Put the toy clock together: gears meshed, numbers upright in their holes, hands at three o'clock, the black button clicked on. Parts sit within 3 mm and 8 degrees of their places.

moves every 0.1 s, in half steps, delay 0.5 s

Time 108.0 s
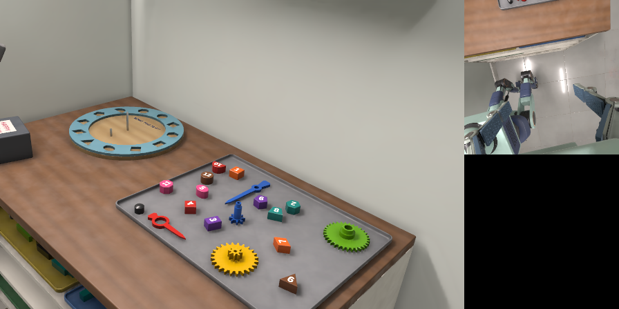C528 R409591393500600501579500439138e329486400

hold
B501498500
B503494500
B505488500
B508482500
B510476500
B512472500
B514469500
B515467500
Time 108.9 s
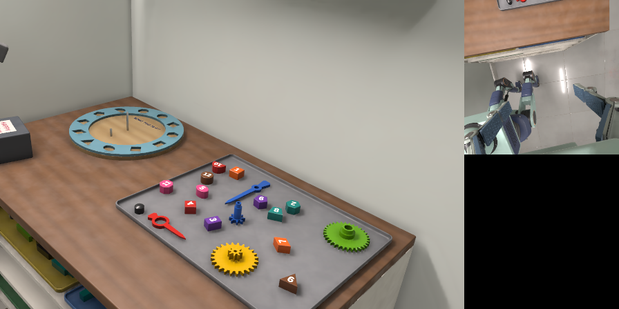C528 R411591393500600501579500439138e330486400

B515466501
B515466501
B514467500
B513469500
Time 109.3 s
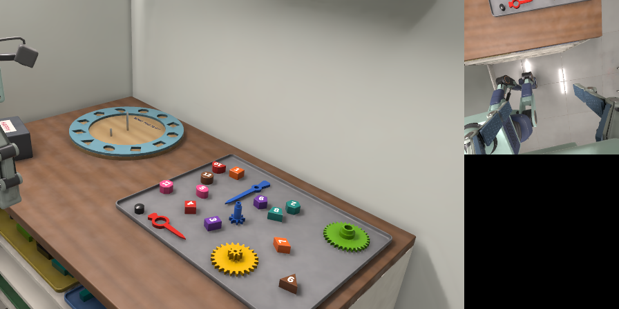C528 R423591390500600501579500439138e340486397

B512473500
B510477500
B508482500
B505488500
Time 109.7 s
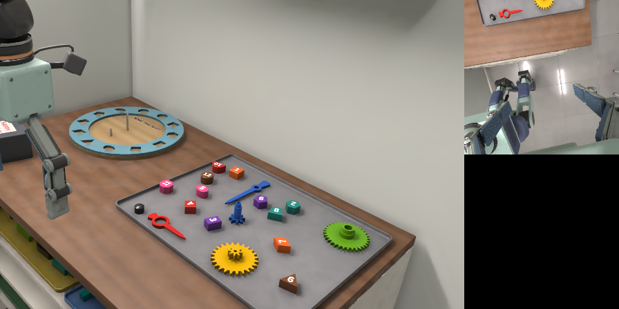C528 R439591386500600501579500439138e356486393

B502495500
hold
hold
hold
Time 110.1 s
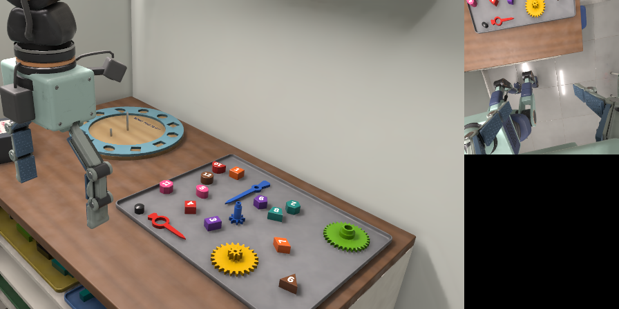C528 R451591383500600501579500439138e369486390

hold
R518504509502500499460
R540508519502500499460
R561514531502498499460
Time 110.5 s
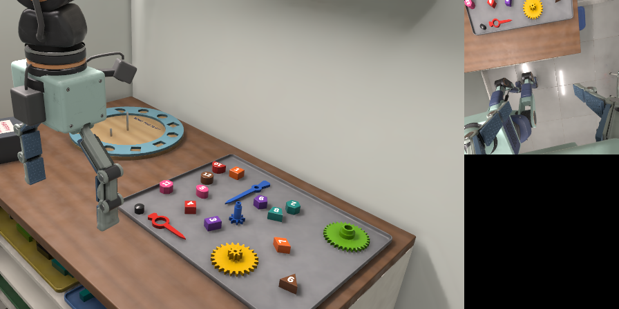C528 R453591382500600501579500439138e373486389

R573518543504498498460
R583520554505498496460
R588522560506498495460
R585522564506498495460
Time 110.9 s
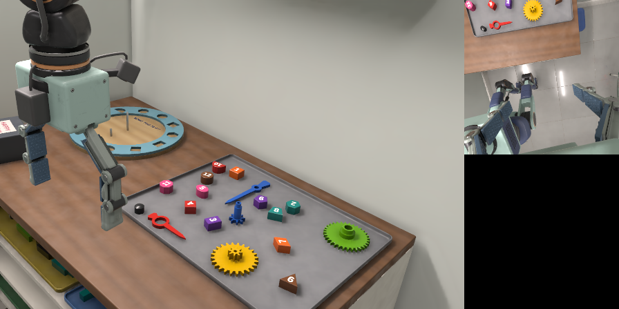C528 R456591383500600501579501439132e374486390

R583522567506498495461
R577522574506498495500
R574524578507498492500
R571526579507498492500
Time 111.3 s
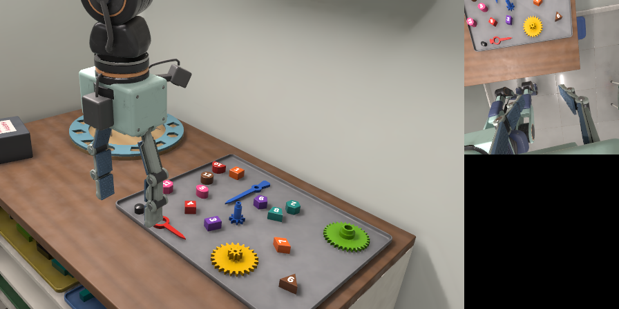C528 R472595394501600504580501440077e390488402

R567526581506496495500
R563528587506496495500
R559530592507498492500
R550530591509498491500
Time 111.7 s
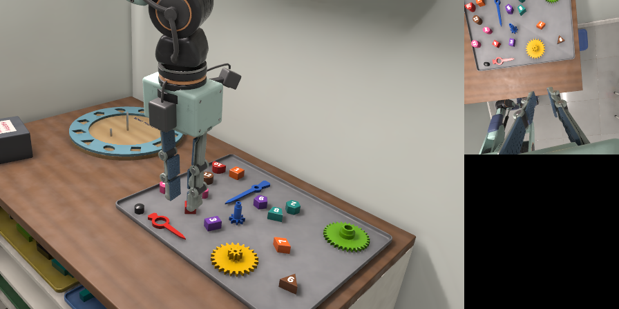C528 R490601409504600508581502441031e406494413

R544530594509498491500e528534536
R539534597510496493500e525534539
R531538598509496491500e522532534
R521542601509496491500
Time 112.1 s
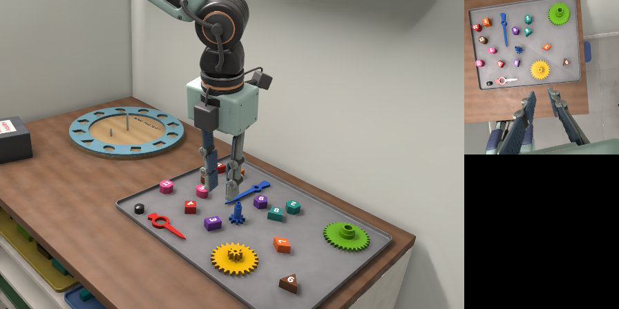C528 R504607428507599513582502443031e418501421

R509546600509498491500
R496548590511498490500
R486548578512496492500
R484544554508496494500
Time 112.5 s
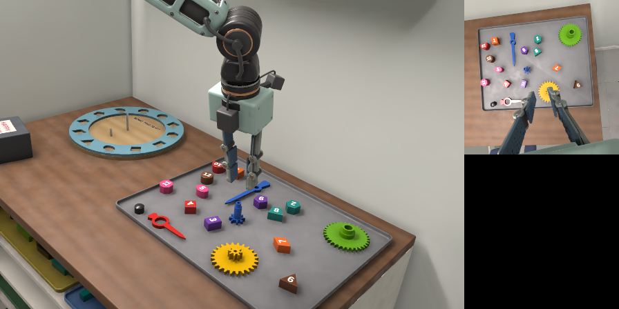C528 R513615449511598519584502445031e425509429

R485536534505498496500
R492520515
R497504504502500499500
R500500500
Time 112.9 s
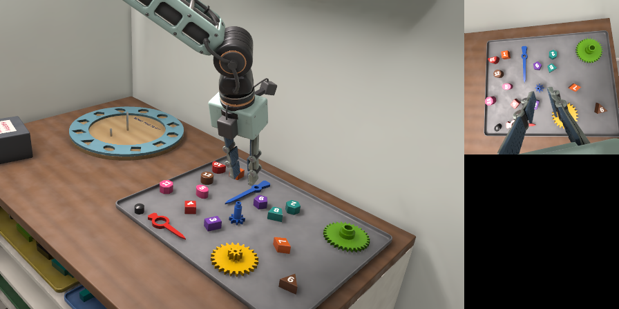C528 R514625469516595526585501447031e427515436

hold
R500500500
R504500494
R508502489500502500500
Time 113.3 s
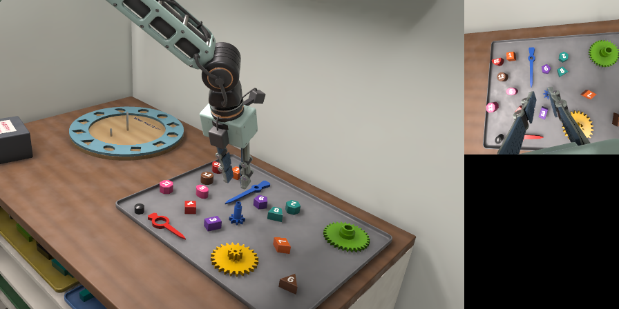C528 R512632476517594529586500448031e428517438

R510520489
R510540489500502500500
R507564492
R502574499
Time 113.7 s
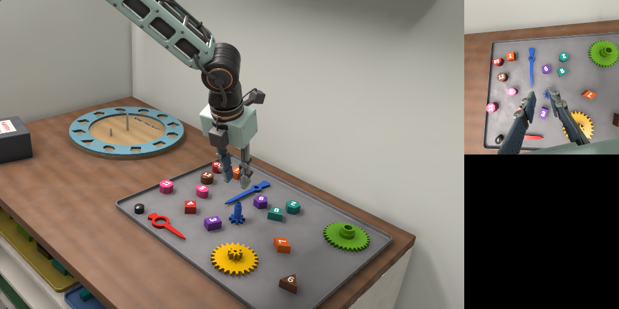C528 R512632476517594529586500448031e428517438

R500558500
R500532500
R500512500
R500506500
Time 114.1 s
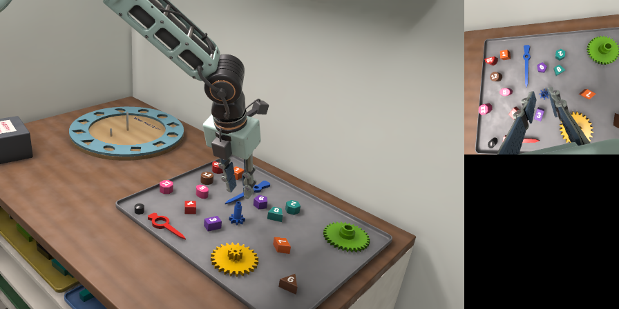C528 R514638473518594529585500447031e431519437

hold
hold
R500500500500500500469
hold
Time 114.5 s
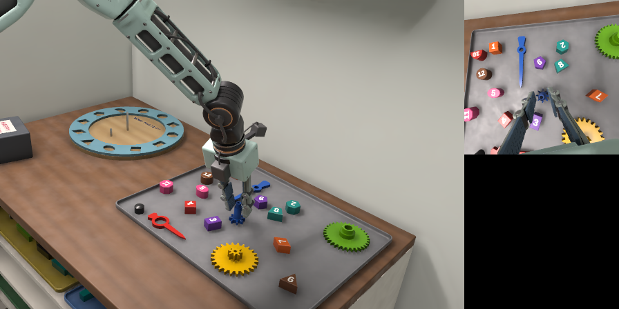C528 R514649473518594529585500447031e436525438

hold
hold
hold
hold
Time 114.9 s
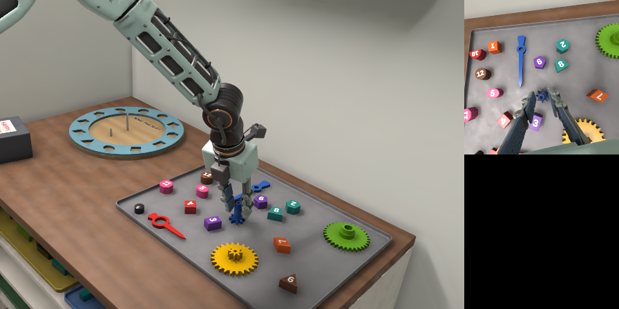C528 R514649473518594529585500447031e436526438

hold
hold
R495484504
R487466515
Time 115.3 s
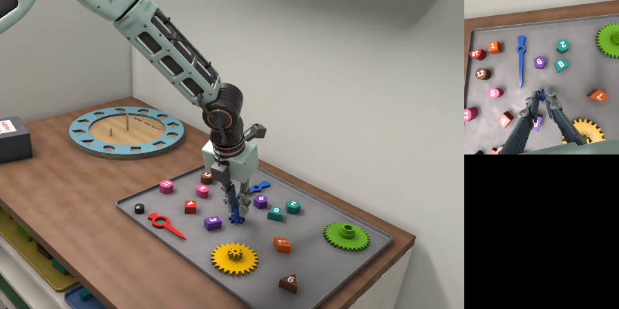C528 R514649473518594529585500447015e436526438

R471460538e466476522
R455466559500498500500e456478534
R446472574500496500500
R439474582
R437476583498498501500
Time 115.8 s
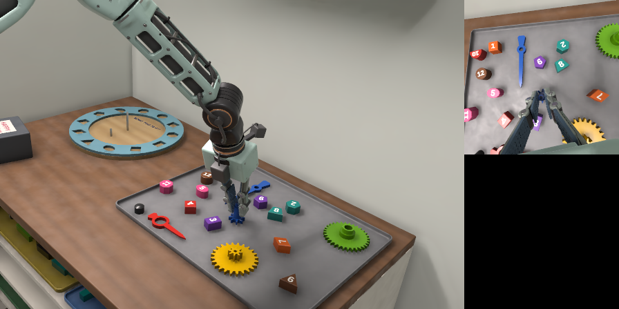C528 R514648473518594529585500447015e436525438

R437478583
R437480583500496500500
R437482583
R435484584501496502500
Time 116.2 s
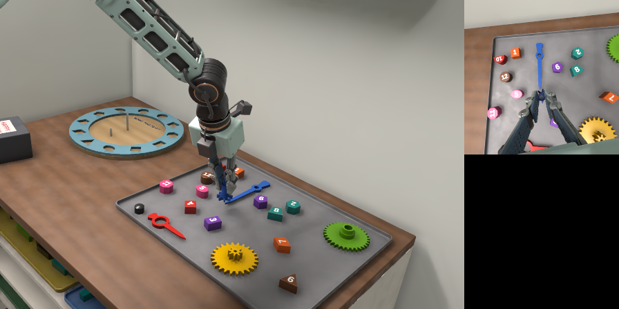C528 R505640485518594530586500448015e427519443

R436484585e451504536
R436484585500498500500
R436486585500498500500
R438486584500496500500
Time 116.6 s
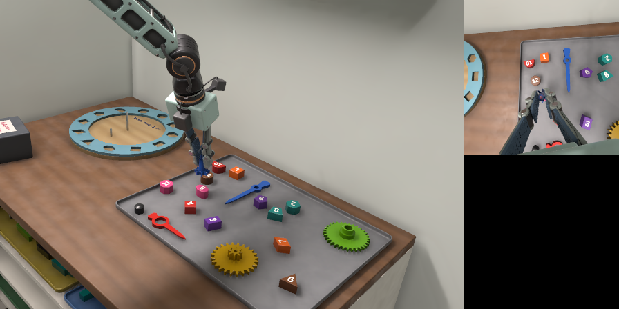C528 R491635503517594529587500450015e415517451

R438488584
R437488583502498499500
R437490583502498499500
R437490583502496499500
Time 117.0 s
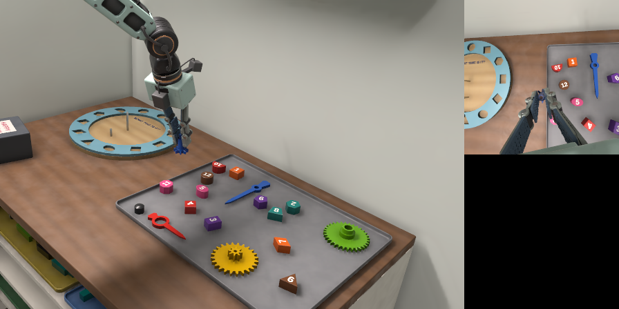C528 R476631522516594530588501452015e405517458

R436492585e462536538
R436492585500498500500
R436494585500498500500
R440496579502496499500
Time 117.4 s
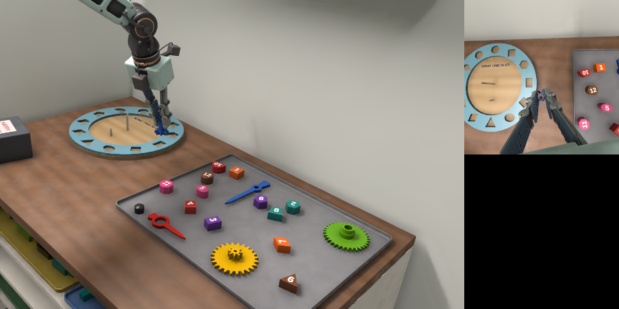C528 R462629540515594530588500453015e395521465

R447500571
R458504557
R472510540
R485508520
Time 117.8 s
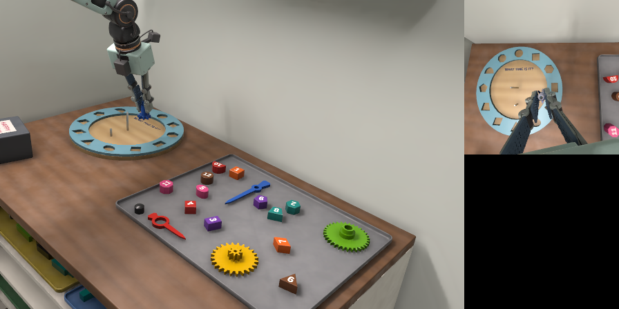C528 R445627561515594530589500455015e386531474

R495502504500498500500
hold
hold
R501514502
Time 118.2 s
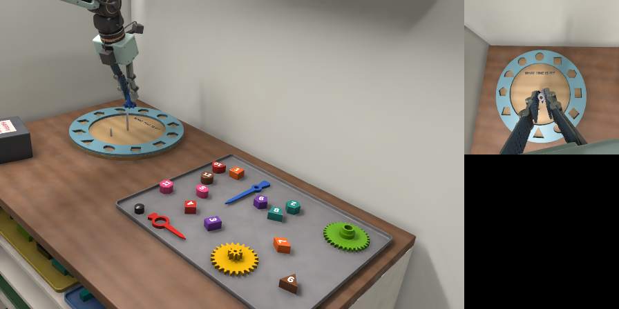C528 R435627574515594530590500457015e384538478

R499526503501500502500
R499528503
R501522502
R500526500
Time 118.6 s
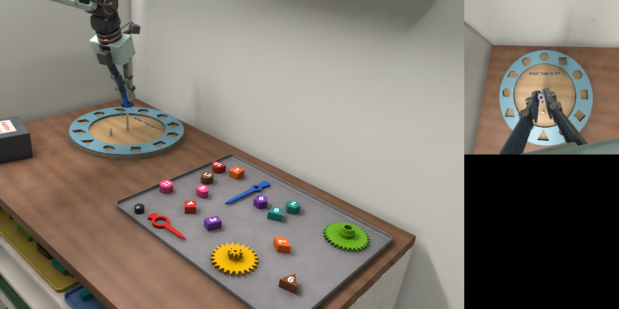C528 R434628576514594530590500457015e384540479

R500538500
R500548500
R500550500
R500540500
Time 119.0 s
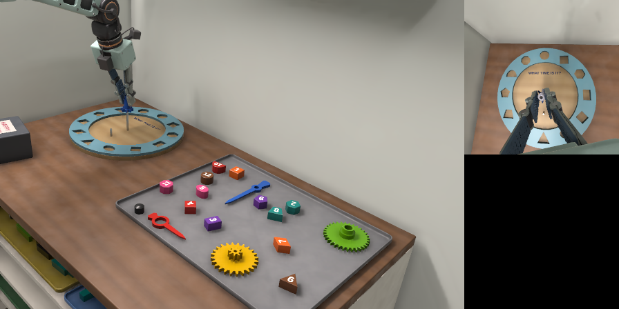C528 R433632577514594531590501457015e384542480

R500528500
R500516500
R500510500
hold
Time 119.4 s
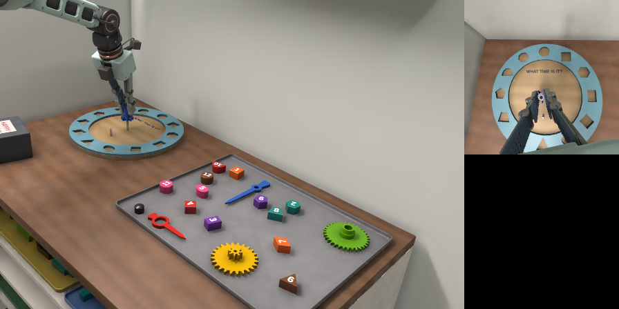C528 R434640577514594531590501457015e385546482

hold
R500500500
hold
R500500500500500500514
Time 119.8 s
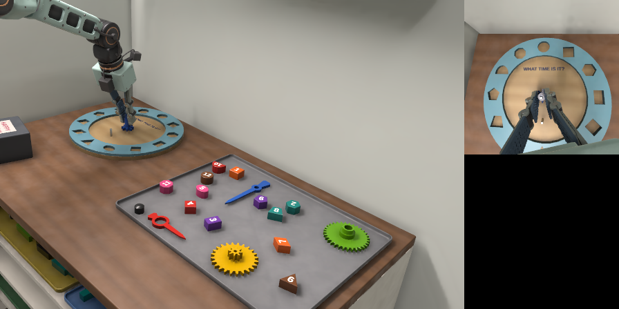C528 R434647577514594531590501457015e385549483

hold
hold
hold
hold
hold
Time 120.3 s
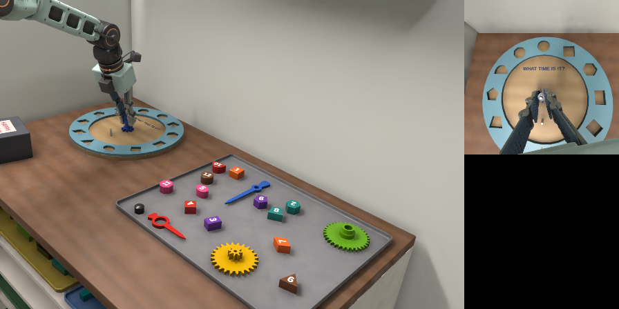C528 R434647577514594531590501457016e385549483

R500480500
R501460497
R507444486e493464490
R517442470498500501500e494454483
R531456443496500502500
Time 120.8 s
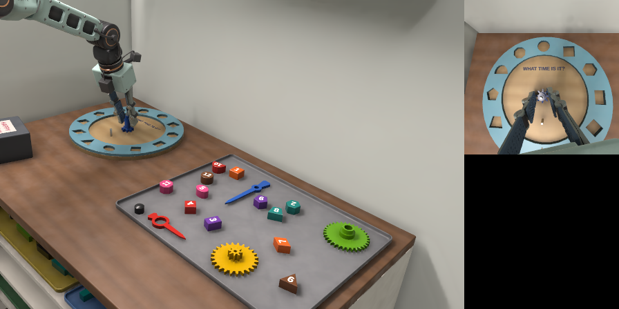C528 R434647577514594531590501457029e385549483

R546476419496502502512
R552492409496502502500
R551496407496502502500
R550498408497502504500
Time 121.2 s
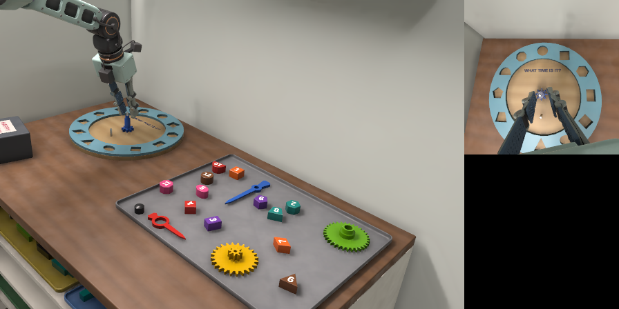C528 R435638575514594531590501457029e384544481

R550500408496502502500
R550502410495504503500e524470471
R551502407e525474473
R553502406496502502500e529474468
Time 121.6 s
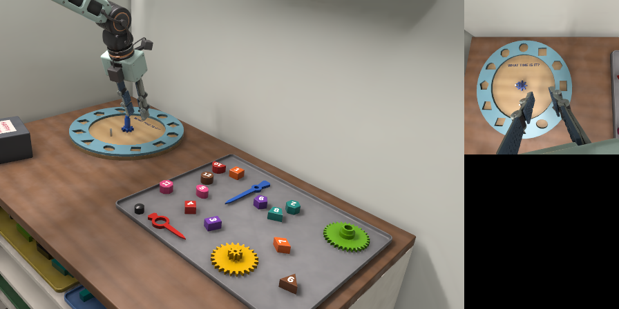C528 R445633557513595529590501456042e387531474

R551504407496502502500
R550506408495502503500
R550506408495502503500
R552506409496504502500
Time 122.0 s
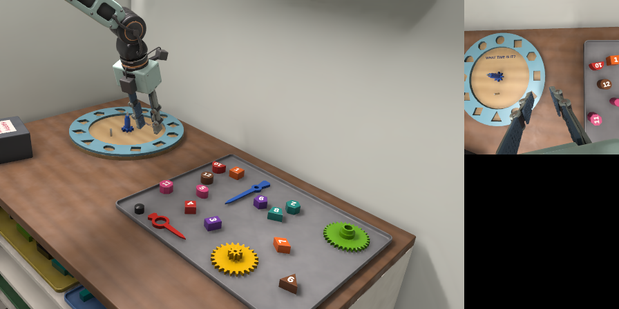C528 R458633534512596526589501454041e394520465

R551506407496504502500
R551506407496502502500
R551508407496502502500
R551510407496502502500e535500475
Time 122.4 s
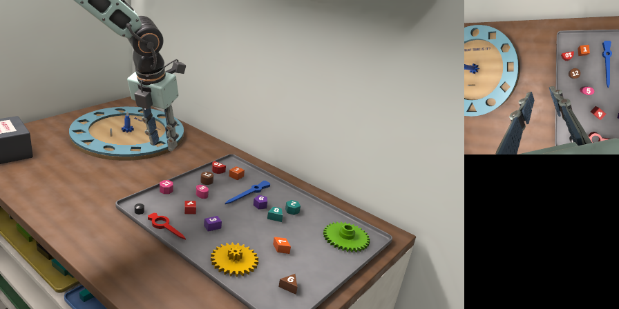C528 R468634516511596524588501453041e400516459

R552510409496502502500
R550508410496504502500
R551510407496504500500
R551512407496502500500
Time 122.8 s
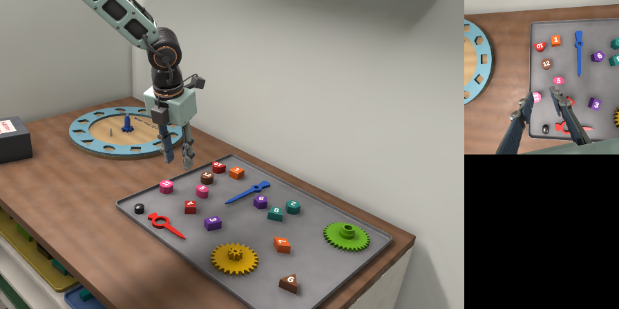C528 R481636493511597522587501451041e411513449

R550512410496502502500
R551512407496502502500
R550514410496502502500
R548516415496502502500e540522477
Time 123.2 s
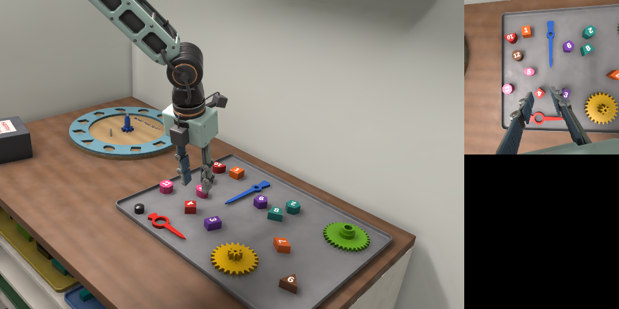C528 R491637476510598520586501449041e418513444

R541516423e534522479
R530516442497502499500
R524516458
R511510481
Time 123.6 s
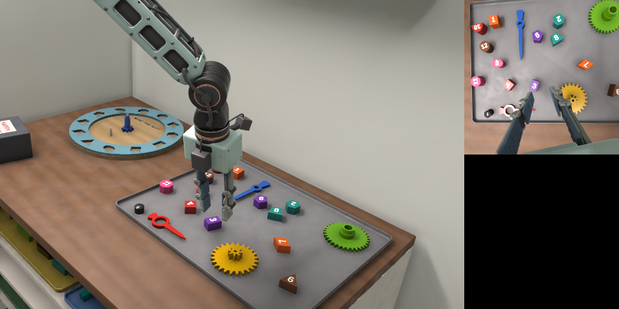C528 R503640455509598517586501448041e427515437

R504504494
hold
hold
R500510500500502500500
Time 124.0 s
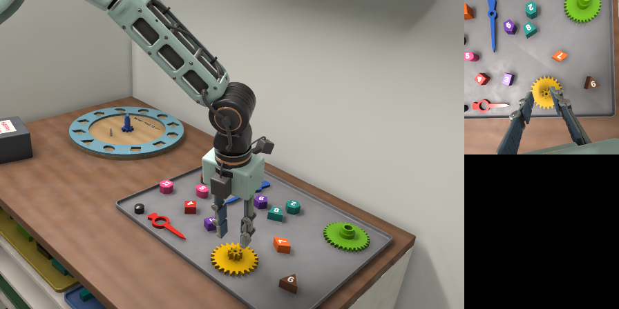C528 R511644440509598515585501447041e435520432

R500520500
R498528501
R500528500
R500518500
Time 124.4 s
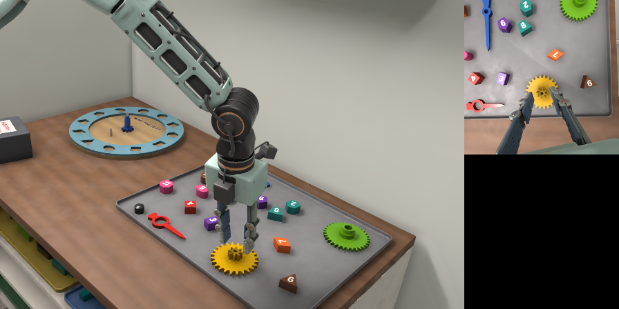C528 R512645439509598515585500447041e437521431

R500510500
hold
hold
R500500500500500500460
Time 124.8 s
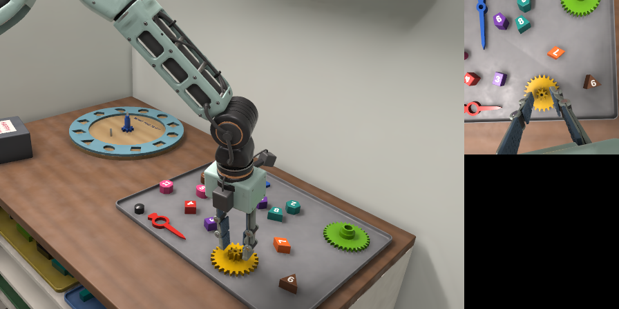C528 R512650439509598515584500446041e439524431

hold
hold
hold
hold
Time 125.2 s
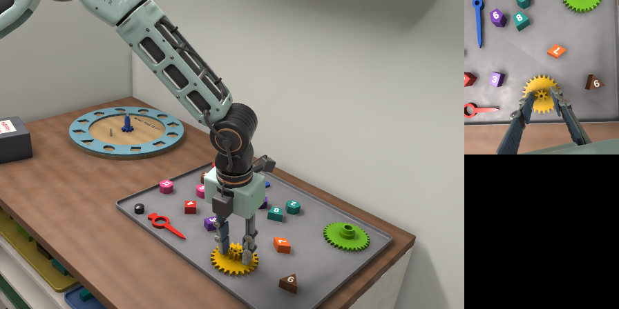C528 R512651439509598515584500446041e439525431

hold
hold
hold
R495482509
